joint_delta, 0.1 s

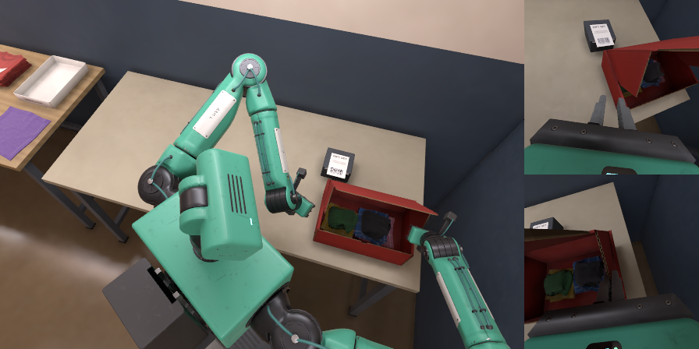R joints 104 65 -118 111 74 -35 27, 638 -308 1015, 55 32 -77, 46 -88 -4, 2. L joints 111 12 -114 137 57 -82 135, 425 12 1049, 61 -4 -79, 4 -100 9, 22. Torso joints 692. Base. Camera -42 -256 2019, 38 39 -84, 73 -68 1

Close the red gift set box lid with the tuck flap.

R498501500500500504501498 L508544472520436559433500 B500500500
